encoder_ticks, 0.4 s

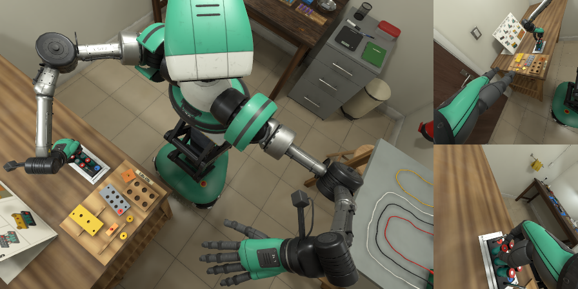R joints 114 31 -126 81 -73 102 -7, 487 -256 925, 0 2 -100, -67 -74 -2, 5, tips 16 33 125, 16 61 125, 7 45 62, -10 43 56, -22 42 51. L joints 52 96 -7 102 124 -99 -12, 342 387 1223, -17 -9 -98, -79 61 8, 49, tips 69 -87 87, 34 -146 93, 6 -157 98, -23 -147 95, -49 -123 82. Torso joints 261. Base. Camera 439 268 1798, -39 -15 -91, -62 77 14
3341,2403,610,2972,1217,3214,1971,5,16,33,125,16,61,125,7,45,62,-10,43,56,-22,42,51,2636,3139,1967,3203,3464,926,1908,49,69,-87,87,34,-146,93,6,-157,98,-23,-147,95,-49,-123,82,261,0,0,2048

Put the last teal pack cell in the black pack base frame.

3338,2402,609,2970,1215,3211,1971,9,15,29,124,16,64,125,7,45,62,-10,43,56,-21,42,51,2636,3139,1966,3203,3464,927,1908,49,69,-88,87,34,-146,93,5,-157,98,-23,-148,93,-48,-124,83,261,0,0,2048
